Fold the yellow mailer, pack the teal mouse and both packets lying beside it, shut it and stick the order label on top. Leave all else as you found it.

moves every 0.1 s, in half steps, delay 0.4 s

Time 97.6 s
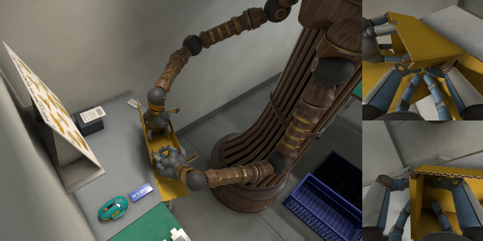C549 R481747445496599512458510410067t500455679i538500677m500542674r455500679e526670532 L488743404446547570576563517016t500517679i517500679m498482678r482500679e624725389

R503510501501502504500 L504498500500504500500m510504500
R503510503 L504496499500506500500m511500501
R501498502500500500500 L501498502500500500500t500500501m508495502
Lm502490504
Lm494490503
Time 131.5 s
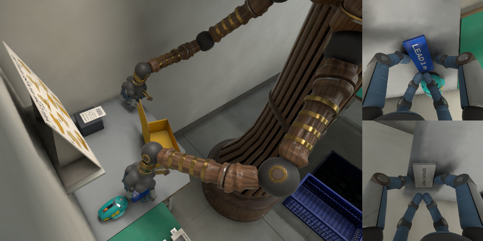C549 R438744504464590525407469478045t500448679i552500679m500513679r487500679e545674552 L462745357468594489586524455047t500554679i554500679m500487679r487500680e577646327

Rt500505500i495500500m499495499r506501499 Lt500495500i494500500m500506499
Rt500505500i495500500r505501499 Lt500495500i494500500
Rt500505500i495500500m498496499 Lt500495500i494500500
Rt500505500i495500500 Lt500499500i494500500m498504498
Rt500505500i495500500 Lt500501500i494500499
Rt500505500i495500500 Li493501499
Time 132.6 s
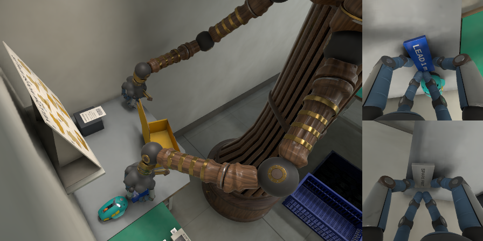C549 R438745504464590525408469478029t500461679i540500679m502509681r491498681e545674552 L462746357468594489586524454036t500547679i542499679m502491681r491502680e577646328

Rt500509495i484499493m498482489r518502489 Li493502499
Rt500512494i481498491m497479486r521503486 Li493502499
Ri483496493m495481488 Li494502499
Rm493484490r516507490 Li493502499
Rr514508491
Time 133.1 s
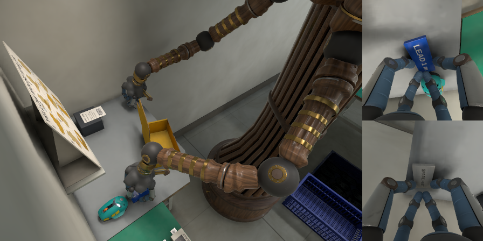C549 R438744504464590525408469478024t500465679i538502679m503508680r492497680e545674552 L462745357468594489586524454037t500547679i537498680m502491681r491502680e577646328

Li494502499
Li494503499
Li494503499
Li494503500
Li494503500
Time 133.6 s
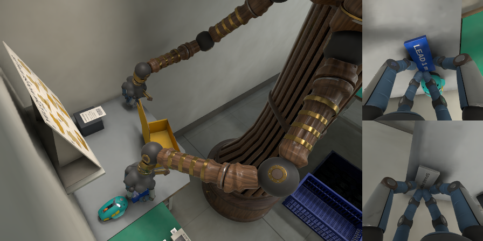C549 R438745504464590525408469478015t500466678i528509675m509501676r498491676e545674552 L462745357468594489586524454037t500548679i532497679m502491681r491502680e577646328

Li494503500
Li494504499
Li493504499
Li493504499
Li493504499
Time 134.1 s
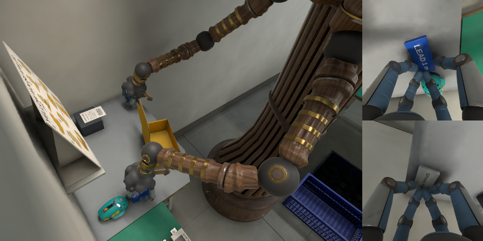C549 R438745504464590525408469478015t500466678i528510675m509501676r498491676e545674552 L462745357468594490586524455038t500548679i526496679m502491681r491502680e577646328

Li492504499
Li492504498
Li491504498
Li491504498
Li491505498
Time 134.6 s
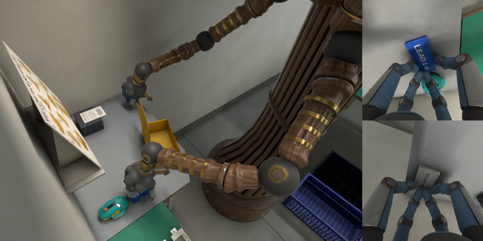C549 R438745504464590525408469478015t500466678i528510675m509501676r498491676e545674552 L462745357468594490586524454038t500549679i521496681m502491681r491502680e577646328

Li490505498
Li489505497
Li489505497
Lt500496499i490505495m499508496r507498496
Lt500491498i484505491m499515492r515498492
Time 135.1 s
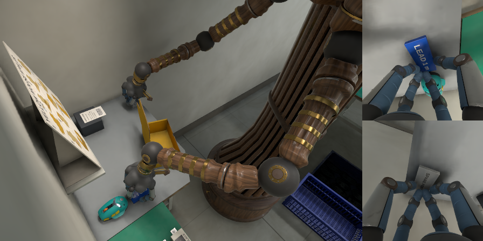C549 R438745504464590525408469478015t500466678i528510675m509501676r498491676e545674552 L462745357468594490586524454039t500549679i518495681m502491681r491502681e577646327

Lt500486496i477505486m499521487r521498487
Lt500485495i476505485m499522486r522497486
R503500501 Lt500486495i476506485m499522488r521495489
L501500504t500490497i481509490m503518492r509492498
R503500503 Lt500495499i492511496m506505500r492493509
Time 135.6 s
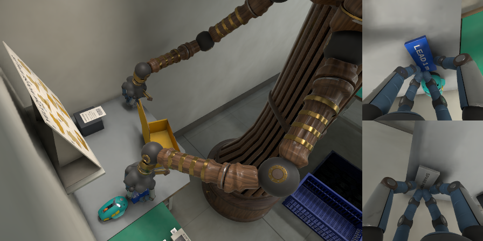C549 R438745504464590525408469478015t500466678i528510675m509501676r498491676e545674552 L462745357468594490586524454035t500548679i515494681m501493680r494505679e577646327

L503500501t500497499i495511498m506500501r487493510
R501502502 L503502501
hold
hold
R501502502
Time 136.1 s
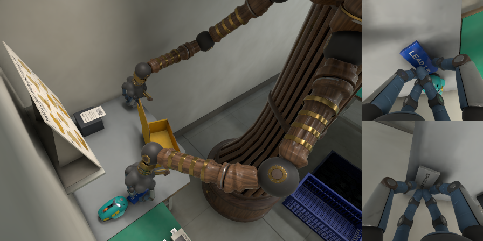C549 R438745504464590525408469478015t500466678i528510675m509501676r498491676e545674552 L462746357468594489586524454021t500544678i507489677m494503676r515507669e577646328

hold
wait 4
R511486496 L502486495
R522470489 L503470486
R525464486e498498505 L503460481m507504499r491494507
R521466487 L506464483t500498500i492509496m507502496r490494504
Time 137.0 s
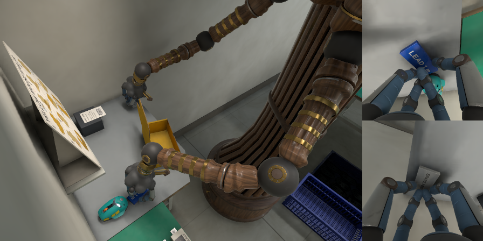C549 R438745504464590525407469478015t500466678i528510675m509501676r498491676e545674552 L462746357468594489586524454023t500544678i508489678m493501677r513506670e577646328

R512478493 L503478490t500498500i491509495m507503495r491493503
Lt500500502i498509501m507493501r482493508
L501498502t500499502m507493503
Lt500498501r484493510
Lt500496500
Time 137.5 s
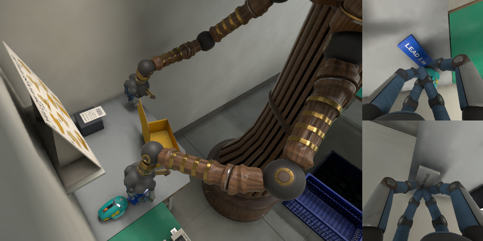C549 R442737501464590525408469478015t500466678i528510675m509501676r498491676e546675553 L463738353468594489586524454019t500540677i508492678m493501676r512507669e579643324

Lt500495500
Lt500495500
Lt500495501
Lt500495500
Lt500495500
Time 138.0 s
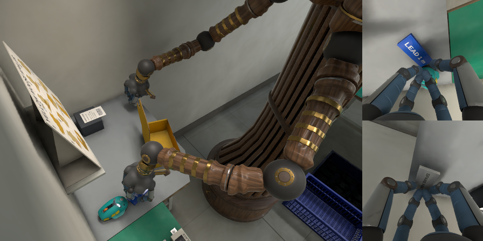C549 R442738501464590525408469478015t500466678i528510675m509501676r498491676e546675553 L462738353468594489586524454028t500537678i511499681m497489681r496505678e579643324

Lt500494500
Lt500495500
Lt500495500r500496500
Lt500494500
Lt500494500
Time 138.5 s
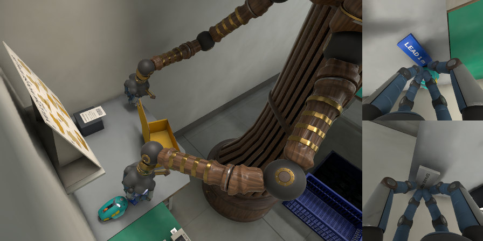C549 R442738501464590525408469478015t500466678i528510675m509501676r498491676e546675553 L462739353468594489586524454020t500529679i511500681m498489681r494504679e579643324

Lt500494500
Lt500494500m502505498r500497500
Lt500494500r500497500
Lt500505500i503500501m502496501r496497501
Lt500505500
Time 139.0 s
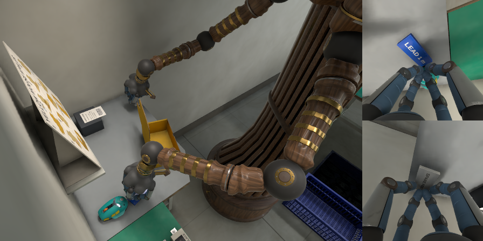C549 R442738501464590525408469478015t500466678i528510675m509501676r498491676e546675553 L462739353468594489586524454013t500521679i511500681m498489681r494504679e579643324

Lr497498501
Lt500505500i503499501m500497501r497498501
Lt500505500i503499501m500497501r497499501
Lt500505500i503500501m500497501r497499501
Lt500505500i503500501m500497501r497500501
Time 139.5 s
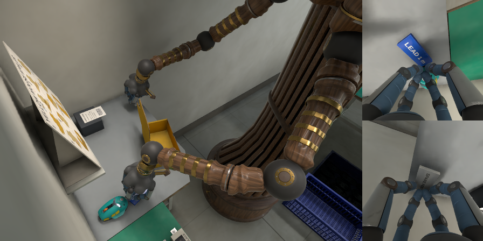C549 R442738501464590525408469478015t500466678i528510675m509501676r498491676e546675553 L462739353468594489586524454018t500523680i513501682m500485683r491501680e579643324

Lt500505500i503500501m500497501r497500501
Lt500505499i503500500m500497500r497500500
Lt500505499i503500500m500497500r497500500
Lt500505499i503500500m500497500r497500500
Lt500505499i503500500m500500499
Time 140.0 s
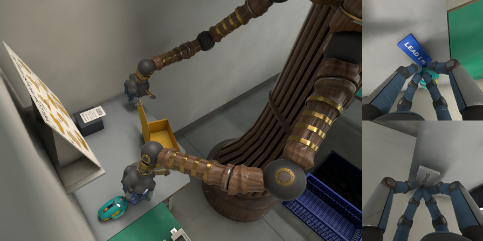C549 R442738501464590525408469478015t500466678i528510675m509501676r498491676e546675553 L462739353468594489586524454028t500529680i517500683m500481684r487500681e579643324

Lt500505499i503500500r499500499
Lt500506500i503500501m500507497r505500498
Lt500507500i503500500m500508497r505500498
Lt500508501i503500501m500507497
Lt500508500i503500500
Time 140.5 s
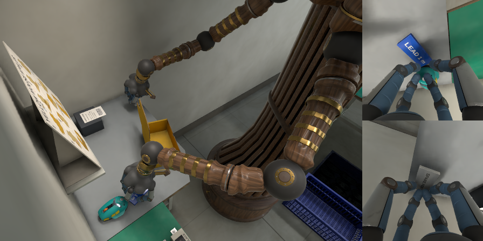C549 R442738501464590525408469478015t500466678i528510675m509501676r498491676e546675553 L462739353468594489586524454039t500538678i521500683m500479683r483500681e579643324

Lt500508500i503500500m500502498
Lt500505500i503500500
Li503500500
Li503500500
Li503500500
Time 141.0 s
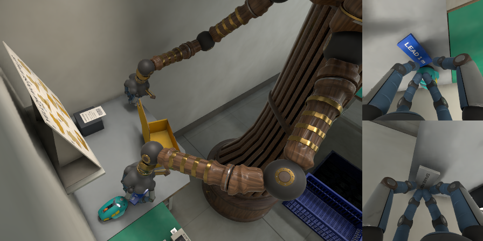C549 R442738501464590525408469478015t500466678i528510675m509501676r498491676e546675553 L462739353468594489586524454042t500548679i524500684m500486680r488500679e579643324

Li503500500
Li503500500
Li503500500
Li503500500
R512492493500494500500 L499496509506500500500i503500500
R534480476500486500500 L495494521515502500500i503500500
R552470458500478500500 L491494532525504499500i503500500
R565464446500470500500 L489494539532506498500i503500500
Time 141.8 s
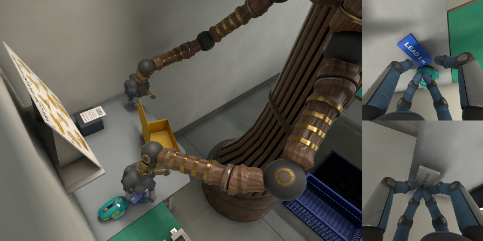C549 R442738501464590525408469478015t500466678i528510675m509501676r498491676e546675553 L462739353468594489586524454045t500552679i531500683m500487679r488500679e579643324

R570460442500466500500e519508514 L485494543536506499500i503500500
R572460442500466500500e512504515 L485494544536506499500i503500500
R570462442500466500500 L485494544536506499500i503500500
R567464441499466498500 L485494544536506499500i503500500
R560466440501468497500 L486502542533506498500i503500500
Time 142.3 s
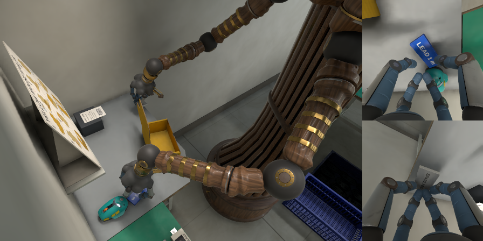C549 R454731490459590517414469460015t500466678i528510675m509501676r498491676e552678557 L460738361469595510585532458045t500552679i535500683m500487679r488500679e579646326

R553470438501472497500 L489512532525504499500i503500500
R546474432499474498500e480490487 L494522524517502500500i503500500
R540480426500474500500e472486479 L498528512i503500499
R530484424500476500500e469488469 L501526504i503500499
R520492421499480498500e467488459 L506510498i503500499
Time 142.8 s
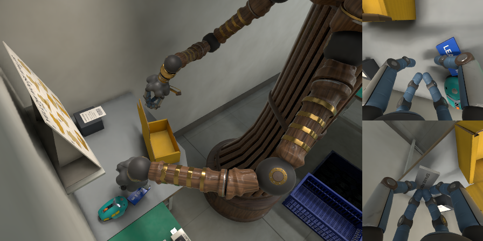C549 R472721473456590504430469435015t500466678i528510675m509501676r498491676e554679557 L456738373473587541584542465045t500552679i539500683m500487679r488500679e576652333

R512494422499482498500e465486456 L512500491i503500499
R509498425498484501500e468484457 L519500484t500502501i503500499
R506498429498486501500 L523500476t500503501i503500499
R505498431498486501500 L526498473t500505501i503500499e516498485
R505498431498486501500 L526498475t500506501i503500499e516498485
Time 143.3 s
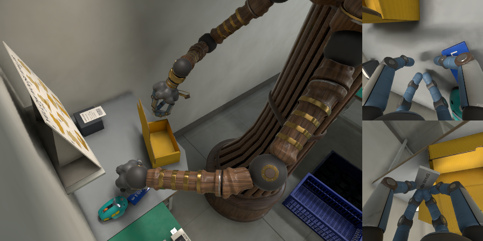C549 R480717451457590495445470422015t500466678i528510675m509501676r498491676e546676548 L455743375473585545584544467044t500551678i543500682m500487679r488500679e576655335

R507500431498484501500 L526498475t500508501i503500499e517500489
R505508438498486501500 L525498475i503500499
R504524449498490501500 L523496476t500507501i503500499
R502542467498492501500 L517484483498500501500t500505501i503500499
R499554486 L507462495496500501500t500502501i503500499
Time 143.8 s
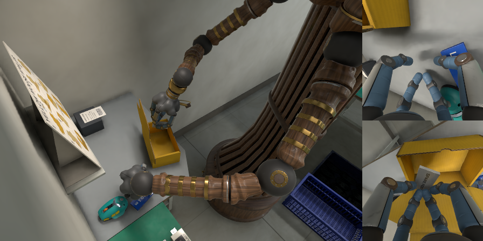C549 R481717433458590490455470416015t500466678i528510675m509501676r498491676e540673539 L460743369473585545584544468044t500551678i547500681m500487679r488500679e581655332

R497560499 L503458497488496503500t500497500
R500562504e514512499 L506474487475492503500t500496500e508474476
R500560504e510510498 L511490479469490504500t500497500e509474475
R499552503e510510494 L512494476466490507500t500498500e509478479
R501540502e510508494 L514496475466490507500
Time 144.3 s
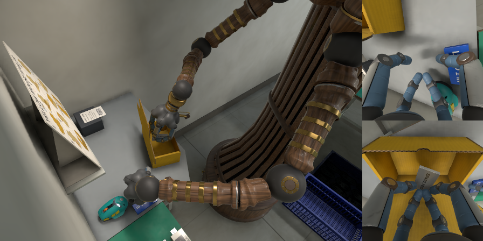C549 R481726420459590486463470412015t500466678i528510675m509501676r498491676e539672530 L465739363472585544583544467051t500557679i551500679m500487679r488500679e586654328

R501528504 L512494476465488505500
R501516504 L511496479465488505500
L510496477465488505500
L510496477468490506500
R503498501 L508496482474492504500
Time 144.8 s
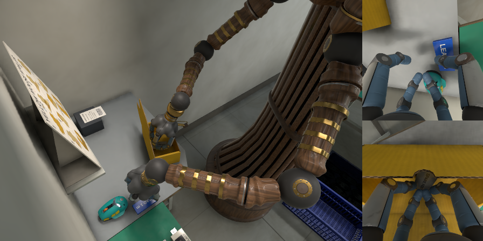C549 R480741420459590486463469412015t500466678i528510675m509501676r498491676e542675529 L466736356465592517584539463046t500553679i552500679m500487679r488500679e591648321

L506496489482492503500
L503498497
hold
hold
hold
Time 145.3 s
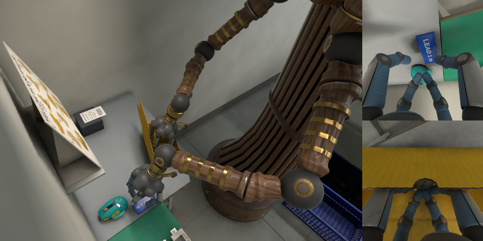C549 R480743420459590486463469412015t500466678i528510675m509501676r498491676e543676529 L469735349460591486586532461046t500553679i552500679m500487679r488500679e591647320

Rt500496498i503500499m495503501r497505501
hold
Rt500495499m495503501r497505501
Rt500493500i503499500m495503501r497505501
Rt500491502i504495501m495503501r497505501
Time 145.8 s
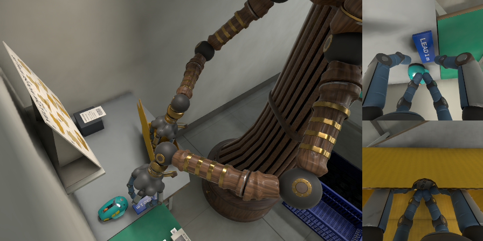C549 R480743420459590486463469412015t500466678i528510675m509501676r498491676e543676529 L469736348460590482587531462046t500553679i552500679m500487679r488500679e591648321

Rt500490502i506495502m495503501r497505501
Rt500490502i507495503m496503501r497504501
Ri507495502m498503500r497502500
Ri507496502m498503501r497502501
Ri506497501m499503500r497501500
